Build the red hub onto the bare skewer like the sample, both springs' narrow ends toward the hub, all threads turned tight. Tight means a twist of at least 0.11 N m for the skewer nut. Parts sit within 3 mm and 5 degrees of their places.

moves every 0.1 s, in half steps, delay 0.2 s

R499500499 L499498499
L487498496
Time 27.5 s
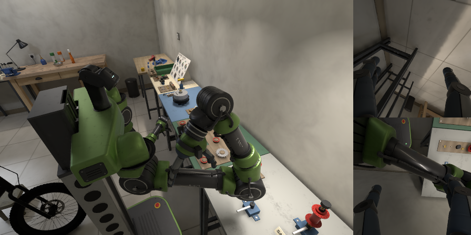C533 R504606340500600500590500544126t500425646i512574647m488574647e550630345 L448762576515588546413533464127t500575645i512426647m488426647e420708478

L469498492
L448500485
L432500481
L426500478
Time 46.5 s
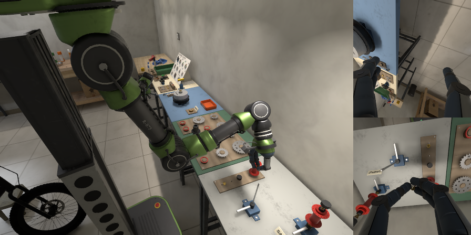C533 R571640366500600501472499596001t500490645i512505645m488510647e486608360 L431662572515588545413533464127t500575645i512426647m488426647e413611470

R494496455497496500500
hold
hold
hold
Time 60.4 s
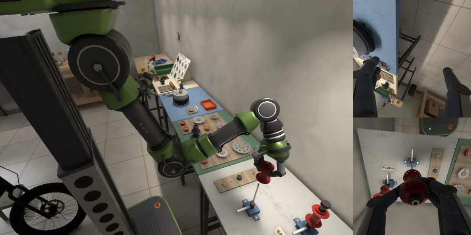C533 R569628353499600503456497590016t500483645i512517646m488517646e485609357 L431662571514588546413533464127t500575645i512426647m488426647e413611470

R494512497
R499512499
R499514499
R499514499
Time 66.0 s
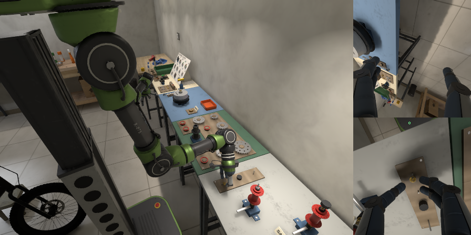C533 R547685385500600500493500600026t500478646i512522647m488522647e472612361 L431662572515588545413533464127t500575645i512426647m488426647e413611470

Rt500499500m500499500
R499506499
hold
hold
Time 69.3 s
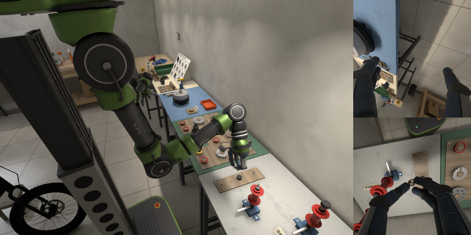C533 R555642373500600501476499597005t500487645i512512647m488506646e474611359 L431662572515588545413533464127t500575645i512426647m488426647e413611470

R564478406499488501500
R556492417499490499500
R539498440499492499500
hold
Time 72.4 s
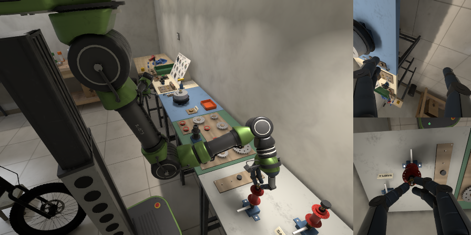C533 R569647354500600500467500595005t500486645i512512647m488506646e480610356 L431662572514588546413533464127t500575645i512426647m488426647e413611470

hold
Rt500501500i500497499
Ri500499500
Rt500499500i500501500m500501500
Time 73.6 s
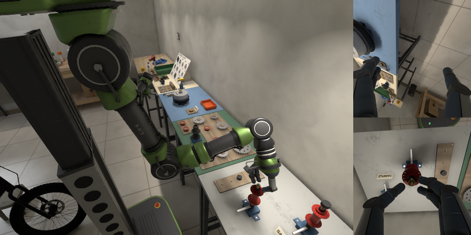C533 R569648354500600500467500595034t500473645i512525647m488524647e480610356 L431662572514588546413533464127t500575645i512426647m488426647e413611470

R497472500
R497446506500498500500m500501500
R495432528
R492436557500496500500
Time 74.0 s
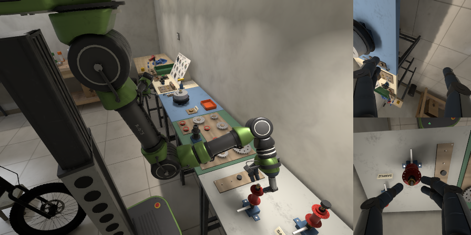C533 R569645354500600500467500594036t500473645i512526647m488526647e481610357 L431662572514588546413533464127t500575645i512426647m488426647e413611470

R492472582500494500500
R493514596500494500500
R491554598500494500500
R491574592503494500500
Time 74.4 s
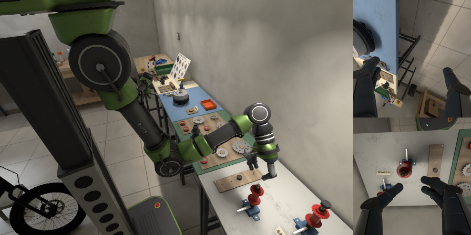C533 R568638366500600500464500593036t500473645i512526647m488526647e483609360 L431662572514588546413533464127t500575645i512426647m488426647e413611470

R491586581503492500500
R492594574
R492602565501494499500
R494606558501494499500
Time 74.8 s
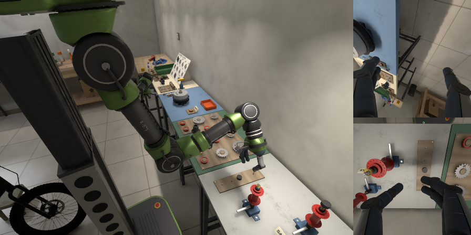C533 R567650380500600500461500592036t500473645i512526647m488526647e482609364 L431662572514588545413533464127t500575645i512426647m488426647e413611470

R495610545500494500500
R496610535500494500500
R497598523501494499500
R497580511
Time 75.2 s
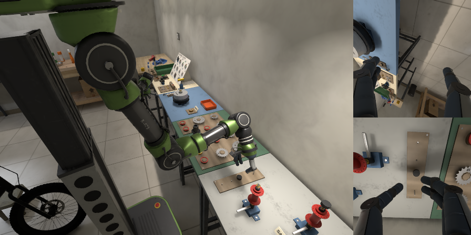C533 R566669390500600500458500591036t500473645i512526647m488526647e483609366 L431662572514588545413533464127t500575645i512426647m488426647e413611470

R497550503
hold
hold
hold
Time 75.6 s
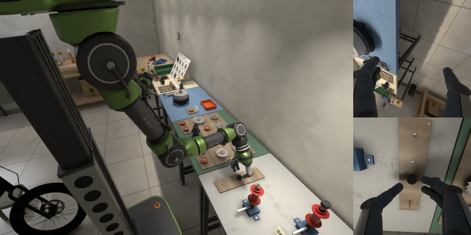C533 R566682393500600500456500590036t500473645i512526647m488526647e484608367 L431662572514588545413533464127t500575645i512426647m488426647e413611470

hold
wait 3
R499508496
R500518494
R500526494499500501500
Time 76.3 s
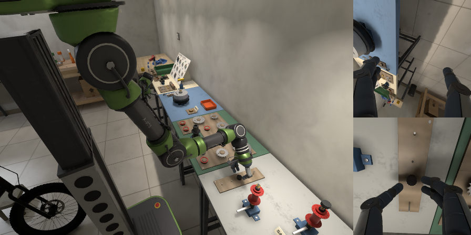C533 R566682393501600500456500590036t500473645i512526647m488526647e484608367 L431662572515588545413533464127t500575645i512426647m488426647e413611470

R501526496
R500524497
R499520499
R497512497
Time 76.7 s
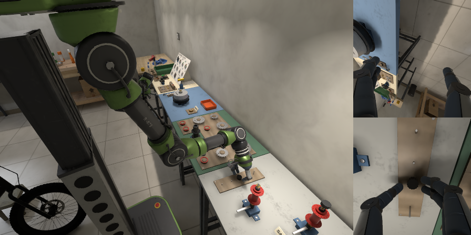C533 R566687392500600500456500590036t500473645i512526647m488526647e486607368 L431662572514588545413533464127t500575645i512426647m488426647e413611470

hold
hold
hold
hold
Rt500504500i500495500m500495500
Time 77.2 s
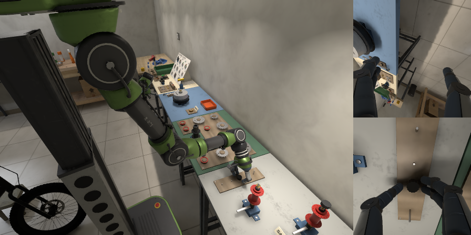C533 R566689392500600500456500590036t500473645i512526647m488526647e486607368 L431662572515588545413533464127t500575645i512426647m488426647e413611470

hold
Rt500504500i500495500m500495500
Rt500504500i500495500m500495500
Rt500504500i500495500m500495500
Rt500504500i500495500m500495500
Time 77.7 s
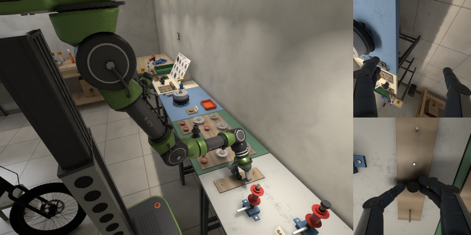C533 R566689392500600500456500590026t500477645i512521647m488521647e486607368 L431662572514588545413533464127t500575645i512426647m488426647e413611470

Rt500504500i500495500m500495500
Rt500504500i500495500m500495500
Rt500501500i500499500m500499500
Rt500506498i500495498m500495498
Rt500512495i500491496m500491496
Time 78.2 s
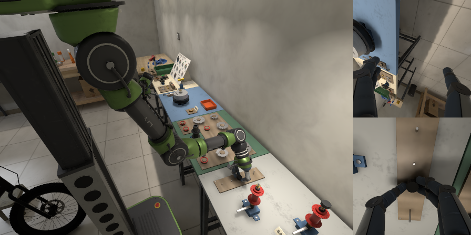C533 R566689392500600500456500590019t500480646i512516647m488516647e486607368 L431662572515588545413533464127t500575645i512426647m488426647e413611470

Rt500516493i500488495m500488495
hold
Ri500488495m500487495
R499490499
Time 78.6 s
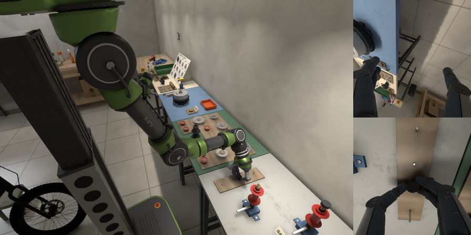C533 R566689392500600500456500590016t500482644i512515646m488516646e486607368 L431662572514588545413533464127t500575645i512426647m488426647e413611470

R499476499501498501500t500514495
R500454497501494501500
R500430494500486500500
R498406490500478500500
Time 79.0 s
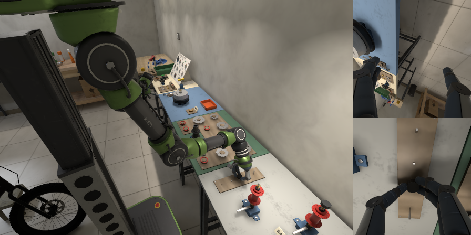C533 R566685392499600500455500589016t500482644i512515646m488516646e485608368 L431662572514588545413533464127t500575645i512426647m488426647e413611470

R498388484500472500500
R500382475500470500500
R500380466500470500500
R499384452500470500500
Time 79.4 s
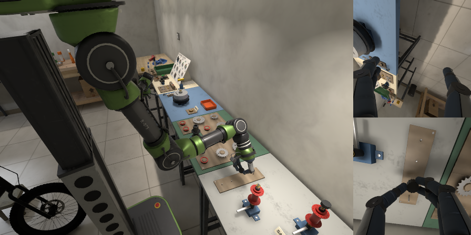C533 R566667390500600500442500581016t500482644i512515646m488516646e480610364 L431662572515588545413533464127t500575645i512426647m488426647e413611470

R501390439500470500500
R501400425500468500500
R502412412500468500500
R503428400500468500500
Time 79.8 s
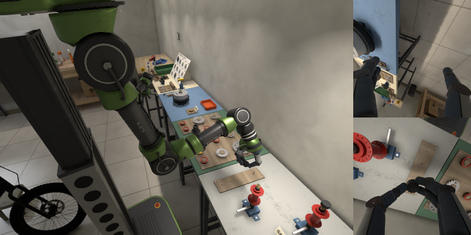C533 R567648381500600500428500569016t500482644i512515646m488516646e476611360 L431662572515588545413533464127t500575645i512426647m488426647e413611470

R504442390500470500500
R503460388499472499500
R502476398499474499500
R501488422499480499500
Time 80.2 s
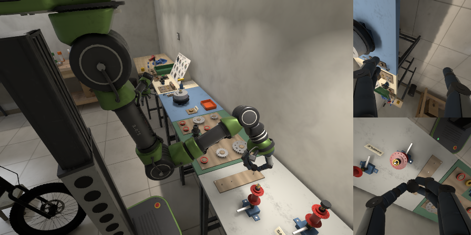C533 R568637363499600501417499555016t500482644i512515646m488516646e474612356 L431662572515588545413533464127t500575645i512426647m488426647e413611470

hold
R498498482
hold
hold
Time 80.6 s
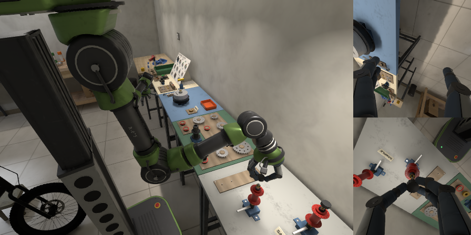C533 R568636353500600500412500548016t500482644i512515646m488516646e472612354 L431662571515588546413533464127t500575645i512426647m488426647e413611470

hold
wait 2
R499510499501500501500
R499520501503500503500
R499526501
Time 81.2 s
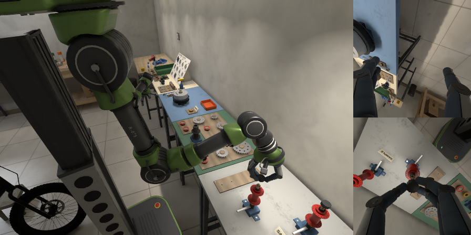C533 R568636353500600500412500548016t500482644i512515646m488516646e472612354 L431662572514588546413533464127t500575645i512426647m488426647e413611470

R497524500503500503500
R499520499
R499516499
R499512499
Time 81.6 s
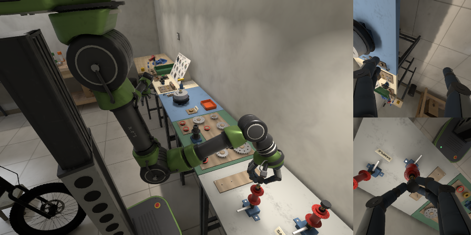C533 R568641353498600502412497548016t500482644i512515646m488516646e472612354 L431662572514588545413533464127t500575645i512426647m488426647e413611470

R499512499
R499512499
R499512499
hold
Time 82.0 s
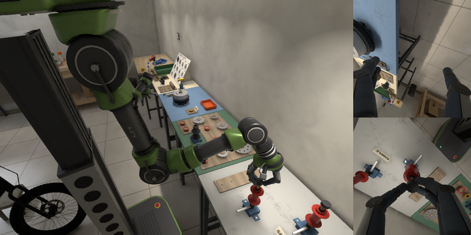C533 R568643353498600502412497548016t500482644i512515646m488516646e471612354 L431662572514588546413533464127t500575645i512426647m488426647e413611470

R499502499500506500500
R499502499500530500500
R499502499500556500500
R499502499500576500500
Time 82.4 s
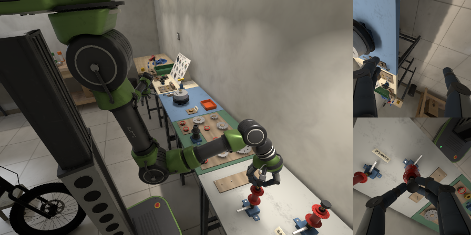C533 R568644353498600502415497552016t500482644i512515646m488515646e471612354 L431662572515588545413533464127t500575645i512426647m488426647e413611470

R499502499500586500500
R499502499500588500500
R499502499499584501500
R499502499499560501500
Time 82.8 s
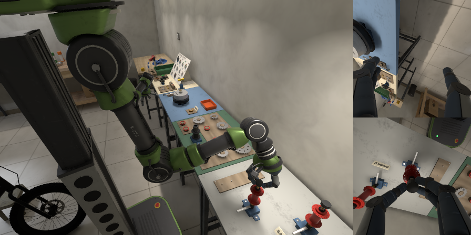C533 R568644353499600503442497582016t500482644i512515646m488515646e477611355 L431662572515588546413533464127t500575645i512426647m488426647e413611470

hold
hold
hold
hold
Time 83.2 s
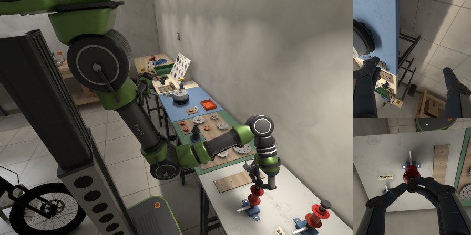C533 R567644353499600502471498596016t500482644i512515646m488515646e480610356 L431662572515588545413533464127t500575645i512426647m488426647e413611470

R499502499t500511496i500491497m500490496
Rt500504499i500497499m500497499
Rt500499500i500501500m500501500
Rt500498500i500502500m500502500
Rt500497500i500503500m500503500
Rt500496500i500504500m500504500
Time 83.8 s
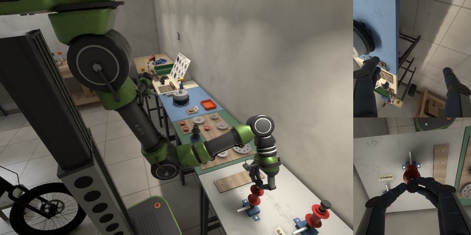C533 R567644353499600502472498596020t500480645i512517646m488517646e480610356 L431662572514588545413533464127t500575645i512426647m488426647e413611470

Rt500487500i500515500m500514500
Rt500482500i500520500m500519500
hold
Rt500492500
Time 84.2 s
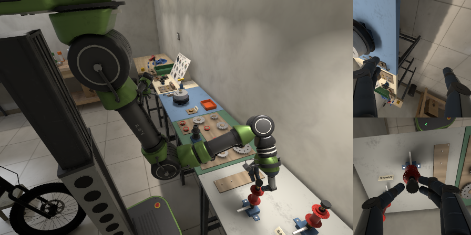C533 R568644353499600502472498596042t500469645i512528646m488528647e480610356 L431662572514588546413533464127t500575645i512426647m488426647e413611470

Ri500504500
Rm500502500
R499498499500498500500
R499498499500488500500
R499498499499474499500
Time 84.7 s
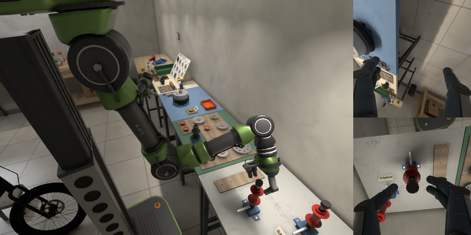C533 R567644353499600502472498596059t500461645i512538646m488537646e480610356 L431662572514588546413533464127t500575645i512426647m488426647e413611470

R499498499499458499500
R499498499499450499500
R499498499499452499500
R497498500499462499500
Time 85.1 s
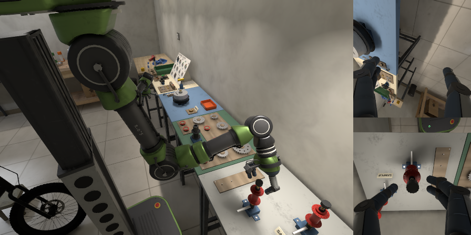C533 R568644353499600501456498590059t500461645i512538646m488538646e477611356 L431662572514588546413533464127t500575645i512426647m488426647e413611470

R493498507499476499500
R486498514
R482500519
R482500519
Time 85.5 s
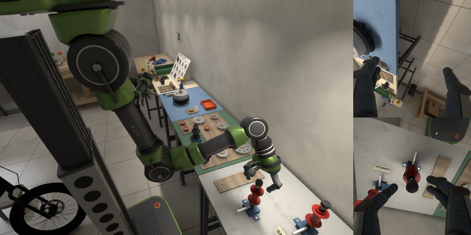C533 R567644354499600500438499578059t500461645i512538646m488538646e474612355 L431662571514588546413533464127t500575645i512426647m488426647e413611470

R487498513
hold
hold
hold
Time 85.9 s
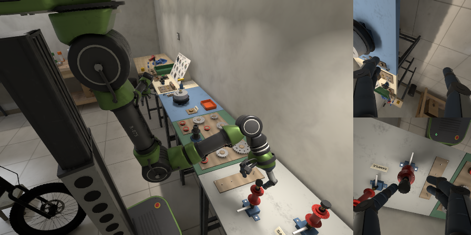C533 R565644357500600500437500578060t500461645i512538646m488538646e472612355 L431662572514588545413533464127t500575645i512426647m488426647e413611470

Rt500501501
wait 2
R477500497
R459500502
R451500513
